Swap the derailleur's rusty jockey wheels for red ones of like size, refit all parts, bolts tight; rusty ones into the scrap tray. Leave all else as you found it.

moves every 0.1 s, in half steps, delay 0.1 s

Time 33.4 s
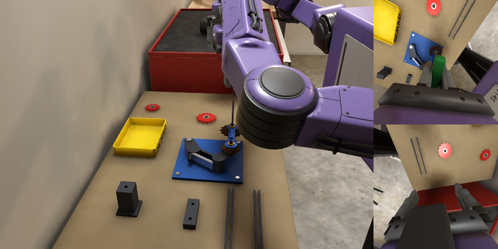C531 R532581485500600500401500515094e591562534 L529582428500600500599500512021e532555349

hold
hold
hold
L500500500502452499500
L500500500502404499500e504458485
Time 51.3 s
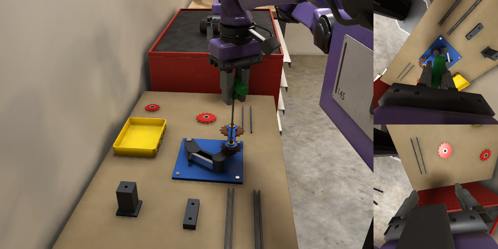C531 R532581485500600500401500515094e591562534 L526583410500600501419500441022e556508333

L502500499499336498500
L502500499499336498500e569452553
L503500500499336498500
L501500502499336498500e563468555
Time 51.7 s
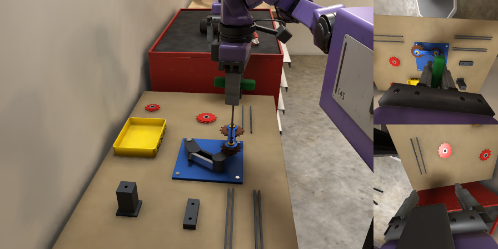C531 R532581485500600500401500515094e591562534 L526583410500600500481500402022e563502338

L500500500500336500500e544480539
L500500500500336500500e523490521
L500500500500340500500e521492519
L499500498500364500500
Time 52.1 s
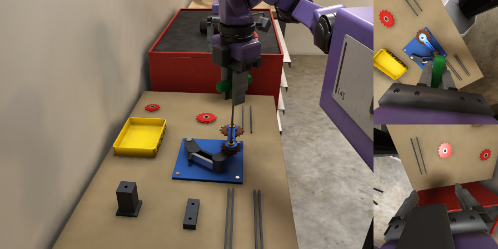C531 R532581485500600500401500515094e591562534 L526583410500600500563500422021e571498345

L499500498500394500500
L500494500498434501500
L502488499498474501500
L502486499498534501500e485504484
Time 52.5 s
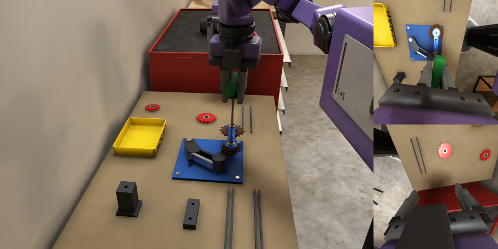C531 R532581485500600500401500515094e591562534 L526583410500600501597500474021e575497349

L502490499500590500500e457514459
L502496499499632498500e437524445
L499498498499652498500
L499500498500658500500e427538442
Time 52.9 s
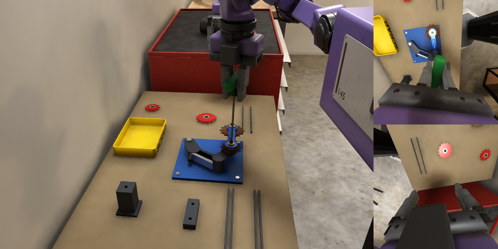C531 R532581485500600500401500515094e591563534 L527581410500600500584500446021e572498345

L500498500500660500500
L502500499502660499500
L500500497500662500500
L500500497500662500500
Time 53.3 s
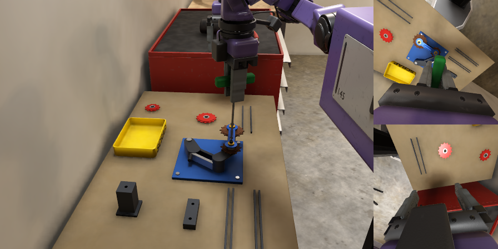C531 R532581485500600500401500515094e591563534 L527581410500600500517500401021e561504337

L499500498500662500500e438558464
L500498500500662500500
L499500498500662500500e439570471
L499498498500662500500
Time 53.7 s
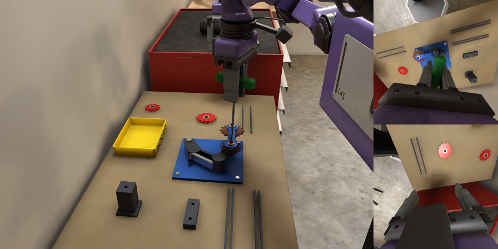C531 R532581485500600500401500515094e591562534 L527581409500600500437500423021e552512331

L499500498500662500500e445576479
L499500498500662500500
L499500498500662500500e452578489
L497500500500662500500
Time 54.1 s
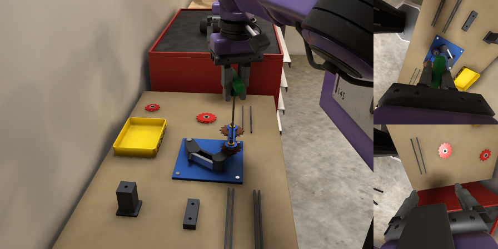C531 R532581485500600500401500515094e591562534 L527581409500600500400500497021e544523327

L498500501500662500500e460580500
L498500501500662500500
L498500501500662500500e466582508
L498500501500662500500
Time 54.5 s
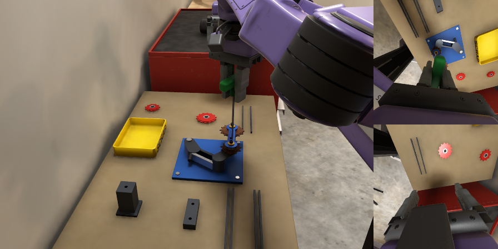C531 R532581485500600500401500515094e591563534 L526581409500600500432500573021e537534326

L498500501500662500500e474580515
L500500500500662500500
L501500502500662500500e481578521
L501498502500662500500
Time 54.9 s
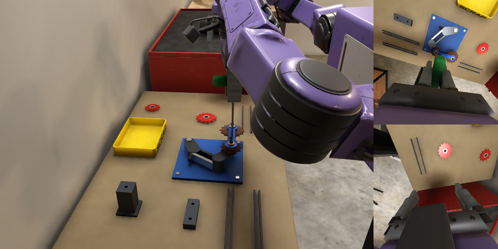C531 R532581485500600500401500515094e591563534 L526581409500600500510500599021e533546328

L501500502500662500500e491546514
L498500501500662500500e496522508
L500500500500662500500e498508501
L501500502500662500500e500500500
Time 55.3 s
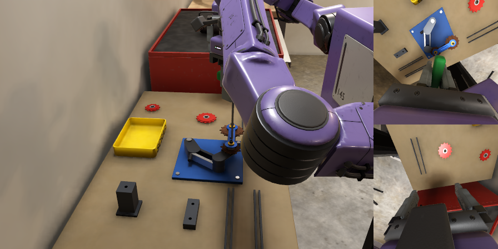C531 R532581485500600500401500515094e591562534 L526581410500600500582500558021e531554331

L503498500500654500500
L503500500500616500500
hold
hold
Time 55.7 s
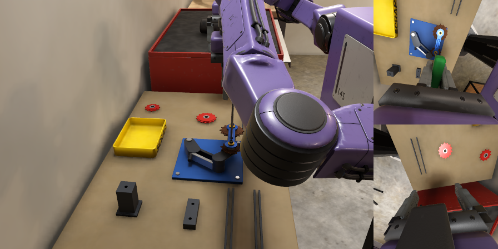C531 R532581485500600500401500515094e591563534 L526581410500600500598500482021e531556331

L500500500500510500500
hold
hold
L500502500
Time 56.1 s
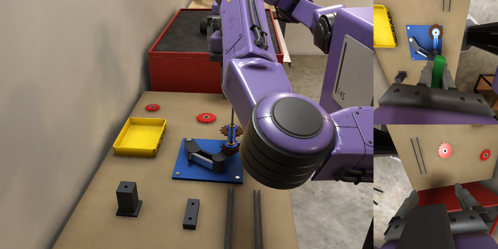C531 R532581485500600500401500515094e591563534 L526581410500600500595500469021e531557332

L501504502
L501506502
L501508502
L500508500
hold
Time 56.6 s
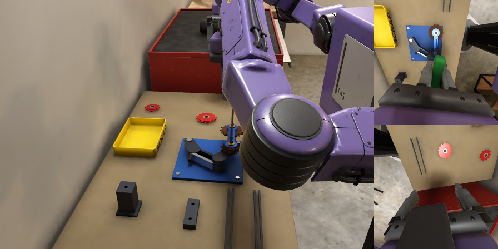C531 R532581485500600500401500515094e591563534 L526582410500600500595500469021e531557332

hold
L500502500
hold
hold
L500500500502454499500
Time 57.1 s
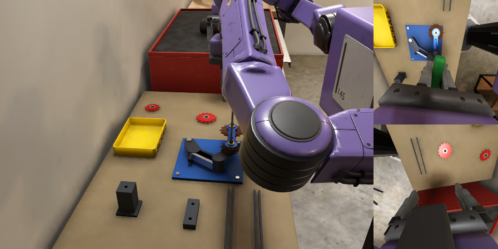C531 R532581485500600500401500515094e591563534 L526583410500600500595500469021e531558332

L500500500502406499500
L499500498500364500500
L499500498500344500500e515426479
L499500498500338500500
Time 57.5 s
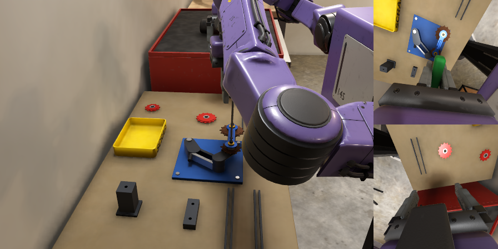C531 R532581485500600500401500515094e591562534 L526583410500600501599500514022e531553330

L499500498499336498500
L499500496499336498500e526418488
L500500497499336498500
L502500496499336498500e532422496
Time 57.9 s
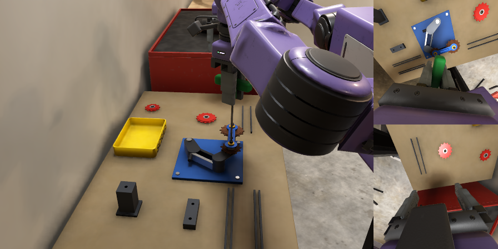C531 R532581485500600500401500515094e591562534 L526583410499600501554500584022e535541327

L502500496499334498500
L502500496500334497500e540422503
L503500498500334497500
L503500498500336497500e545426514
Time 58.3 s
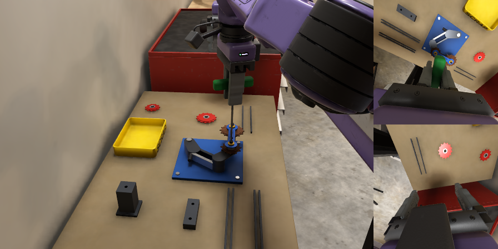C531 R532581485500600500401500515094e591562534 L526583409499600501461499592022e541526326

L502500499499336498500
L502500499499336498500e549430523
L502500499499336498500
L502500499499336498500
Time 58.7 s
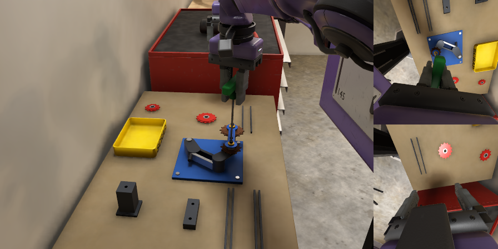C531 R532581485500600500401500515094e591562534 L526583409500600501409500540021e547518328

L502500499499336498500e563436538
L503500500499334498500
L503500500499334498500e567446547
L503500500499334498500
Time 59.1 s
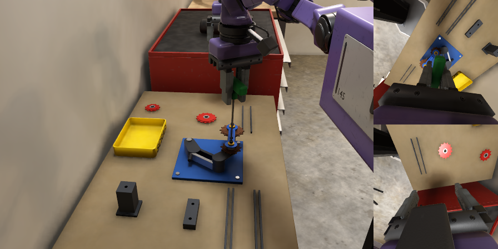C531 R532581485500600500401500515094e591562534 L526583409500600501415500447022e559505335

L502500499499336498500
L502500499499336498500e570460560
L502500499499336498500e554472549
L500500500499336498500e531484532
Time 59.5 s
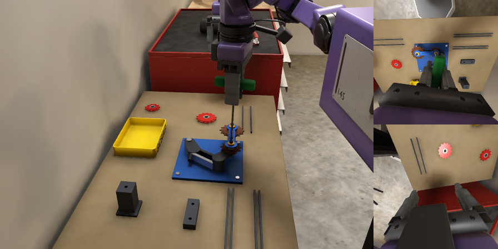C531 R532581485500600500401500515094e591562534 L526583410500600501475501403022e567500341

L500500500499340498500e515494516
L500500500500364500500e501500504
L500500500500396500500e498502501
L502494499500436500500
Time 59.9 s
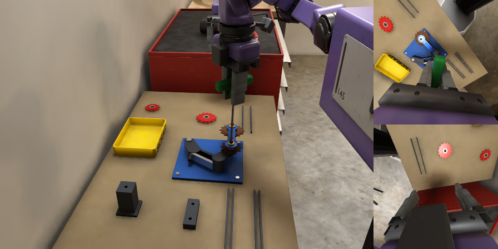C531 R532581485500600500401500515094e591562534 L526583410500600500552500415021e572498345

L502488499500474500500
L502486499500532500500
L502488499500586500500e462518466
L502494499500626500500e441530454
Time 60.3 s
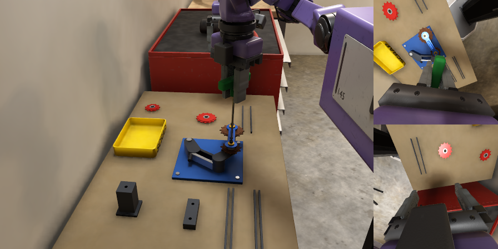C531 R532581485500600500401500515094e591562534 L527582410500600500561500421021e572498345

L500498497500646500500
L499500498500652500500e430544450
L499500498500654500500
L500500500500656500500
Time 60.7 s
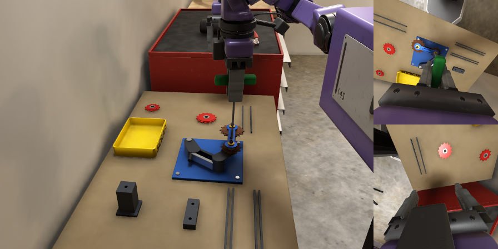C531 R532581485500600500401500515094e591563534 L527581409500600500491500400021e563502337

L499500498500656500500
L499500498500656500500
L498500497500656500500e443562470
L499500498500656500500
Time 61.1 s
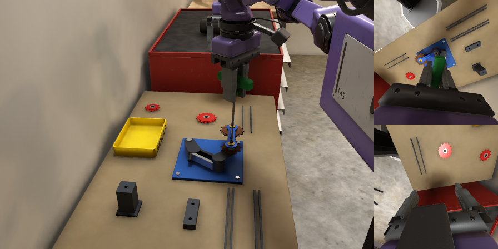C531 R532581485500600500401500515094e591563534 L527581409501600500421501439021e554510331

L499500498500656500500e445570476
L497500500500656500500
L497498500500656500500e452574486
L497498500500656500500
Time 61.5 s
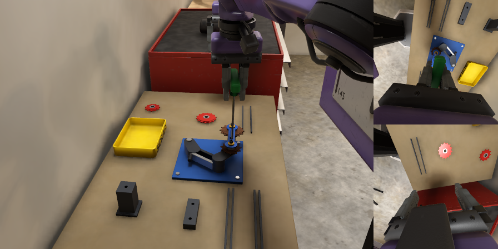C531 R532581485500600500401500515094e591562534 L526581409501600500401501516021e545520328

L498500501500656500500e458576494
L498500501500656500500
L498500501500656500500e464578502
L498500501500658500500
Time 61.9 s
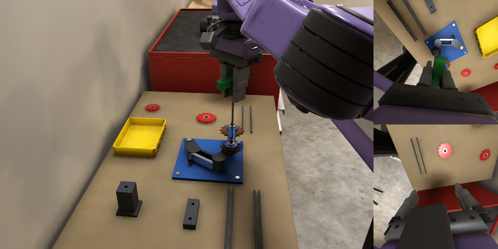C531 R532581485500600500401500515094e591562534 L526581409500600500445501583021e539531327

L498500501500658500500e470580510
L500500503500656500500
L501500502500656500500
L501500502502656499500e480576517
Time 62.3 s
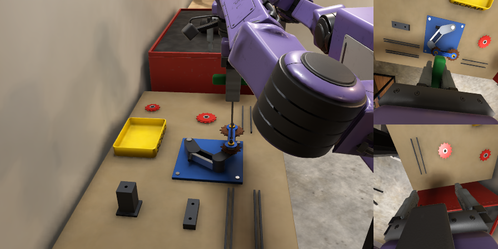C531 R532581485500600500401500515094e591563534 L526581409500600499524501597021e534543328

L501500502502656499500
L501500502500656500500e489554516
L501500502500650500500e496526511
L501500502500612500500
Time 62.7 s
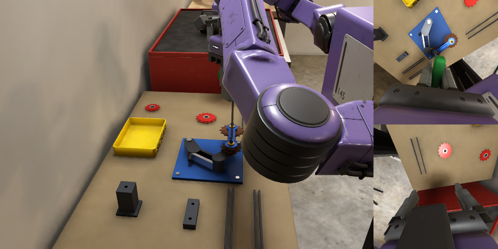C531 R532581485500600500401500515094e591562534 L526581410500600500587500549021e531553330

hold
hold
L502500499500510500500
hold
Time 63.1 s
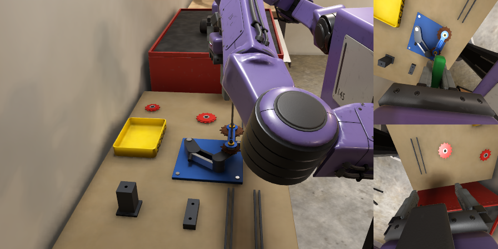C531 R532581485500600500401500515094e591563534 L526581410500600500599500512021e531555331

hold
L500502500
L500504500
L500506500
L500508500
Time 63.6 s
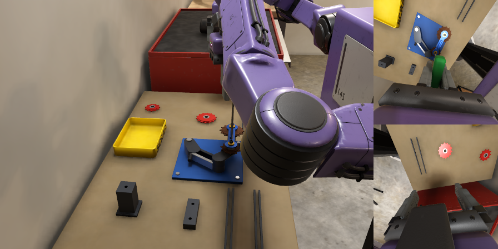C531 R532581485500600500401500515094e591563534 L526582410500600500599500511021e531555331

L500508500
hold
L500504500
hold
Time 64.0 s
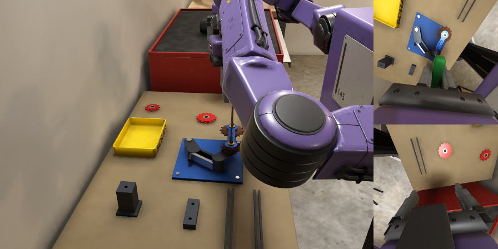C531 R532581485500600500401500515094e591563534 L526583410500600500599500511021e531556331

hold
hold
L500500500500452500500
L499500498502404499500
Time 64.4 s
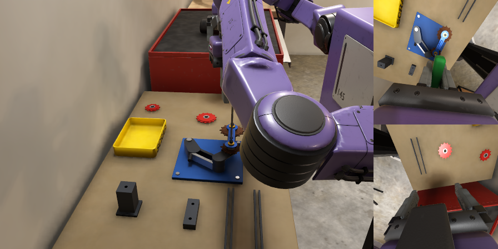C531 R532581485500600500401500515094e591563534 L526583410500600500599500512021e531556331

L499500498502362499500e513434478
L500500497500346500500
L500500497500340500500e521420485
L500500497499336498500
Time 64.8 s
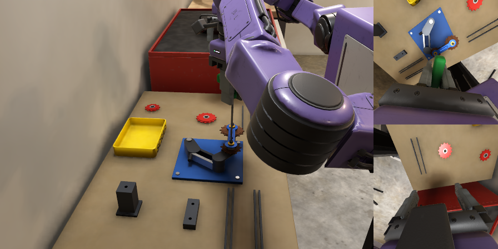C531 R532581485500600500401500515094e591563534 L526583410500600501571500571022e533548328

L500500497499336498500e528420491
L502500496499336498500
L502500496499336498500e534422499
L502500496499336498500
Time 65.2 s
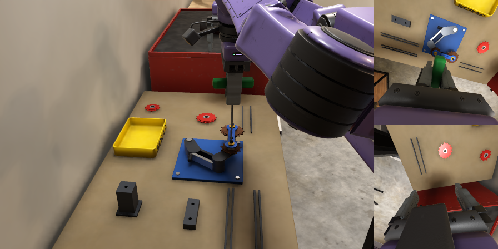C531 R532581485500600500401500515094e591563534 L526583409499600500492499600022e537536326

L503500498499334498500e540424507
L503500498499334498500
L502500499499334498500e548428517
L502500499499336498500
